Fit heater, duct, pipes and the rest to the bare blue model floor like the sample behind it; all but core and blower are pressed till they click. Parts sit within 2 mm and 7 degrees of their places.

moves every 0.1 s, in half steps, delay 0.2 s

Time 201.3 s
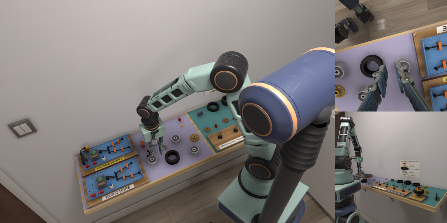C544 R471721416499600500407499464020e537600387

R614492556499524498500
R612492556499524498500
R610492557500524498500
R612494558500524498500
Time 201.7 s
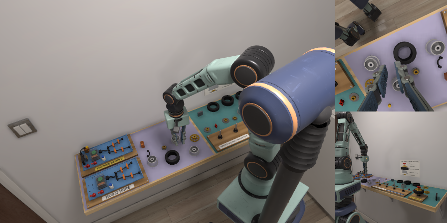C544 R496719429499600499402499481020e550597384

R614494558500524498500
R614494558501524496500
R614494558501526496500
R612496558500526498500
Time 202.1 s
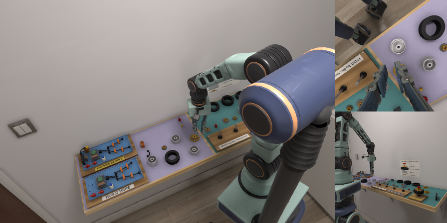C544 R521718442499600499400499500020e557595382

R611496560500524498500
R613496560500524498500
R614496558500526498500
R613498560500526498500
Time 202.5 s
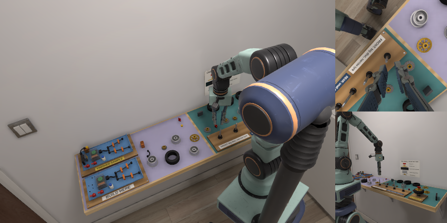C544 R545717454499600499402499518020e560596385

R612498558500524498500
R612500558500524498500
R613500560502524499500
R613500560502524499500
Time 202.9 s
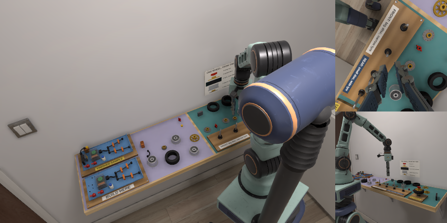C544 R570717467499600499407500537020e561598395

R612500558500524498500
R614502558500522498500
R613504560500522498500
R613506560502522499500
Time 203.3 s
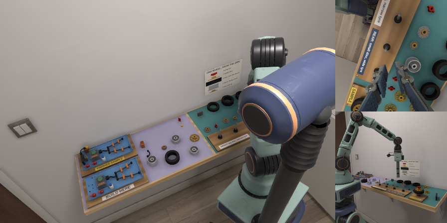C544 R595717480499600499415500552020e565604410

R614506558502522499500
R614508556502520499500
R614510558500518498500
R612514558500518498500
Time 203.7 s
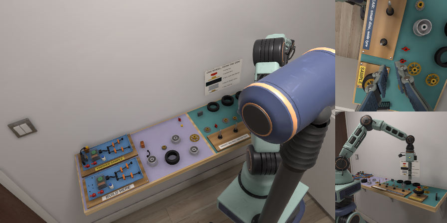C544 R620718492499600499424500566020e575614426

R611518560502518499500
R610522557502516499500
R606528556502512499500
R593536549502510499500
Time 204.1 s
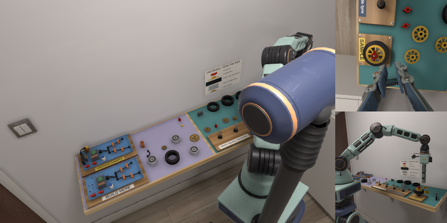C544 R644721505499600499434500575020e591633439

R568544535
R538542521
R516522512
hold
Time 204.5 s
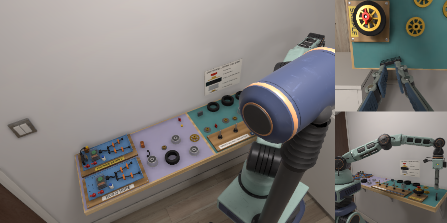C544 R659730512499600499437500578020e605654444

R500498502
hold
hold
R498504500500500500540
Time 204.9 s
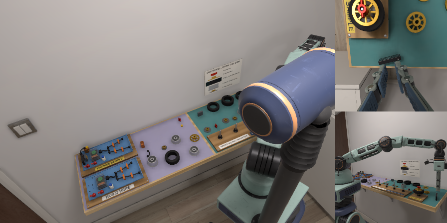C544 R660731513500600500437500578020e606654444

R497510497500500500540
R497514495500500500540
R497512497500500500540
R497512497500500500531
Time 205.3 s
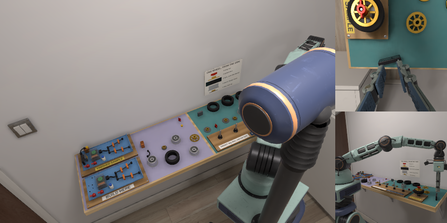C544 R659733512500600500437500578040e605653445

R497512497
R497512495
R499514496
R499518498
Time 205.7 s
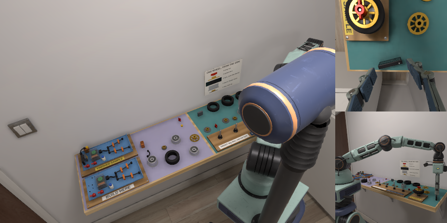C544 R659735512500600500437500578071e604652445

R500524500
R500522500
R500518500
R500510500
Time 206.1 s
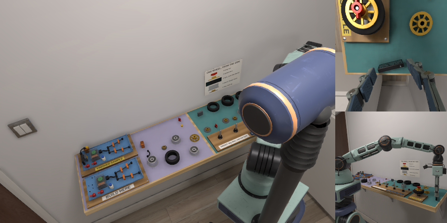C544 R659740511500600500437500578071e604653445

hold
hold
R500500500500502500476
hold
hold
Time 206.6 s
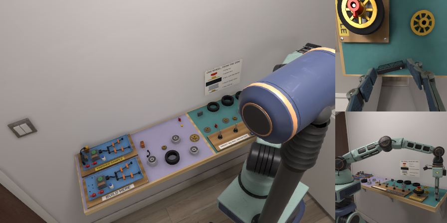C544 R659741511500600500437500578071e604654445

hold
hold
hold
R500496500
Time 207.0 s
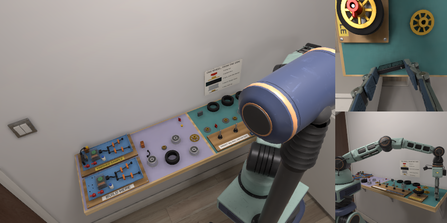C544 R658741511500600500438500578059e604654445

R500474500
R500444500
R493412496
R481398491
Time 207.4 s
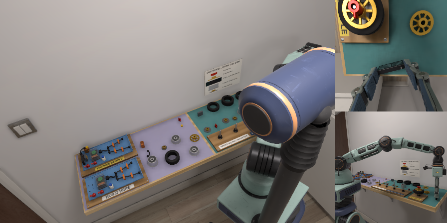C544 R658737512500600500438500578058e603652445

R450404478
R419426462
R398448453498502500500
R391462449
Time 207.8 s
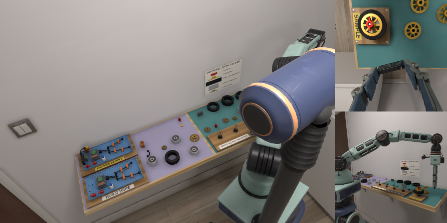C544 R651718508500600500438500578058e594634439

R389474449498502500500
R389478449498504501500
R385482448498504501500
R387486448498504501500
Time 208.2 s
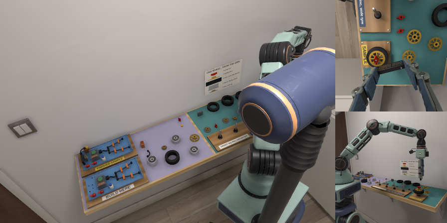C544 R628710497501600501439500579058e576615426

R389488449
R387490448498504501500
R387492448
R386494450500504502500
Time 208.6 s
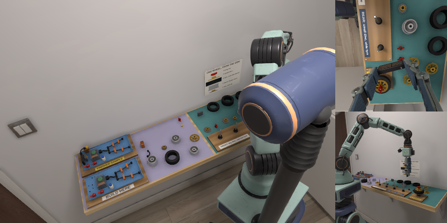C544 R603707486500600500441500581058e565604410

R387496448500504500500
R387498448498504500500
R389498449498504501500
R389500449498504501500
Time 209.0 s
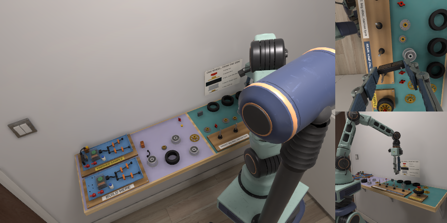C544 R578705474501600501444500583058e560598394

R389500449500504502500
R386500450500504502500
R389502449498504501500
R387504448498506501500
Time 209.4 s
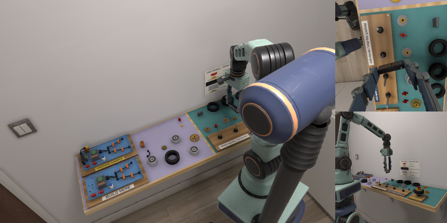C544 R553705463500600501446500584058e561595384

R388504451500506500500
R386504450
R387506448500504502500
R388506451500506502500
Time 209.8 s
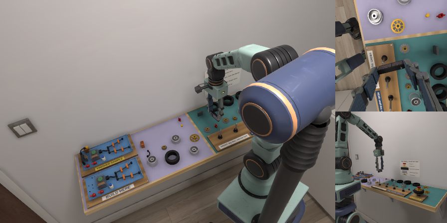C544 R529706452501600500450500586058e559595380

R388506451500506502500
R388508451500504502500
R386508450500504502500
R385508450500504502500
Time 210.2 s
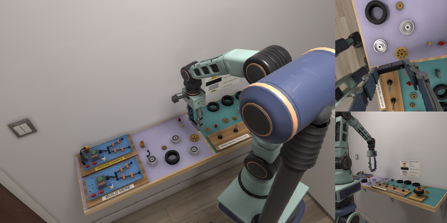C544 R504708440501600500453500588058e552596382

R386510450500504502500
R388512451
R388512451500504502500
R387512448
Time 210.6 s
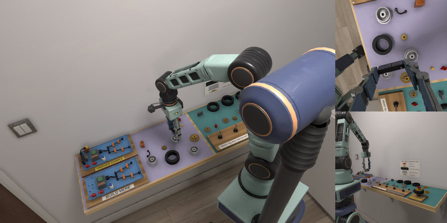C544 R479710429501600500455501590058e540599385

R388514451501504502500
R386514450
R388516451500504502500
R388518451
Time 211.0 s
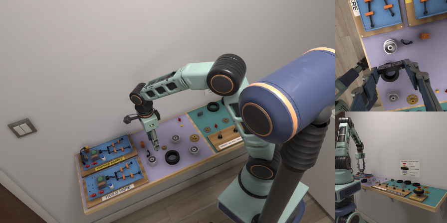C544 R454713418501600500458500591058e525605386

R386520450500502502500
R388522451501502502500
R398526455501502502500
R411528460
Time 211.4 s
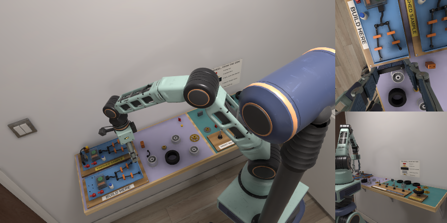C544 R430717406501600500460501592058e507617385

R435528472500502502500
R459524484
R481514495
hold
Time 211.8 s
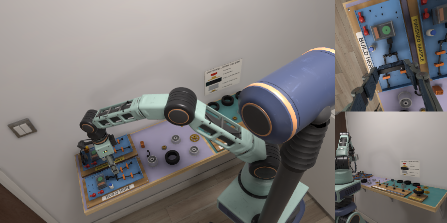C544 R413723398501600500461500592058e495629383

hold
hold
hold
B501504500
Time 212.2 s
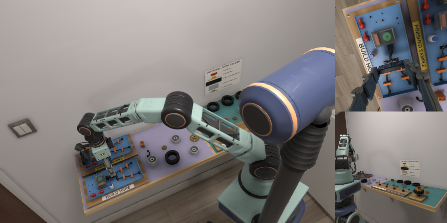C544 R411724398500600500461500592058e495630383

B504511500
B507518500
R499502498 B509524500
B511529500
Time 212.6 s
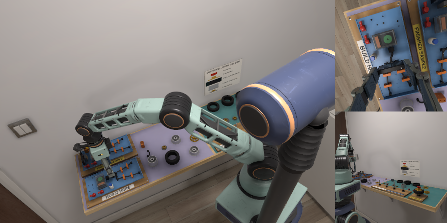C544 R407724396500600500461500592058e491629381

B512532500
B512533500
B511532500
B511530500
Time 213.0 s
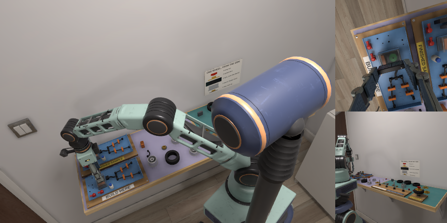C544 R394724390500600500461500592058e478630375

B509525500
B507519501
B505512501
hold
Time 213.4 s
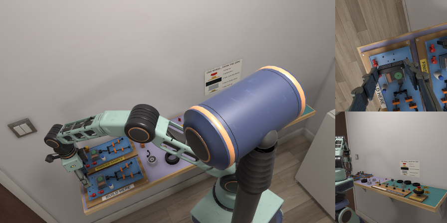C544 R383724385500600500461500592058e467630370

hold
R502498500500500502500
R500500500
hold
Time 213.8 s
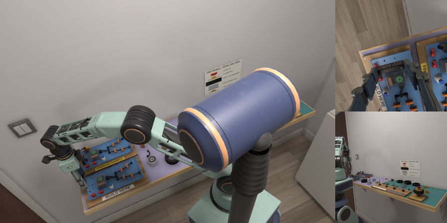C544 R382724385499600500461500592058e466629370

hold
hold
R500520500
R500540500
R500546500
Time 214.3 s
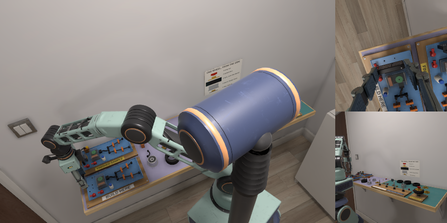C544 R382725385499600500461500592058e466630370

R500536500
R500518500
R500506500
hold
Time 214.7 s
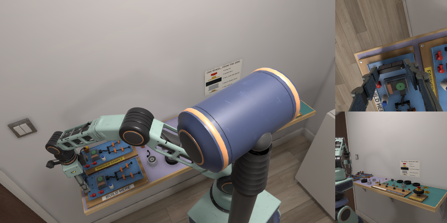C544 R382733385499600500461500592058e464632370

hold
R500502500
R500504498498500501500
R500506498
R500504500
R500506500
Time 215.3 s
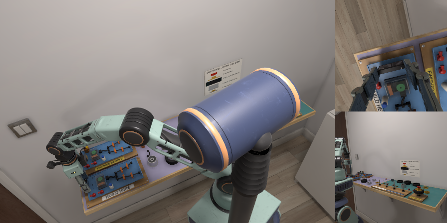C544 R382734385499600499461501592058e464632371

R500506500
R502504500
R504500499
R500500502
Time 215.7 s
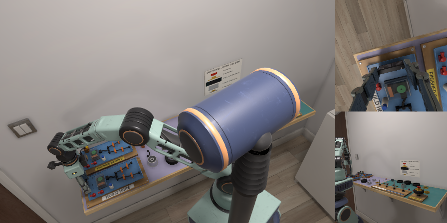C544 R382735385499600499461501592058e464632371

R497500503500500500500
R494500501
R495502495
R501506496
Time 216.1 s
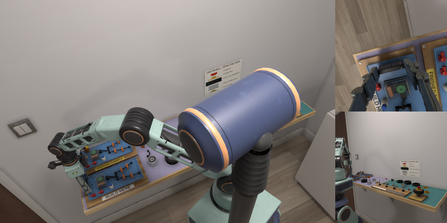C544 R382735385499600498461501592058e463633371

R504510499
R502516499498500500500
R500518500499500498500
hold
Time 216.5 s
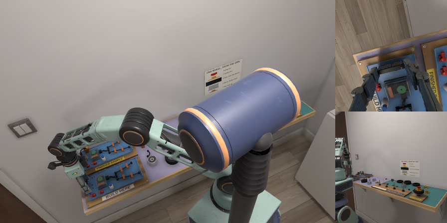C544 R382736385498600499461500592058e464632371

hold
R500510500
R498506500500500500500
R498504500
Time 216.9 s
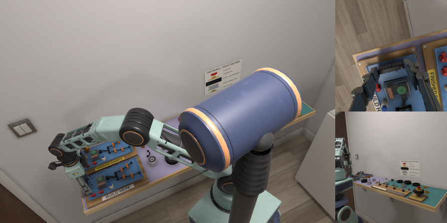C544 R382736385499600499461500592058e463633371

hold
hold
R500500500
hold
hold
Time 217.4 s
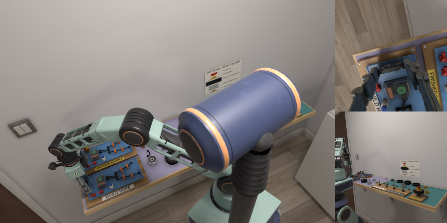C544 R382736385498600499461500592058e463633371

hold
R498500500500500500510
R498500500500500500509
R500500500
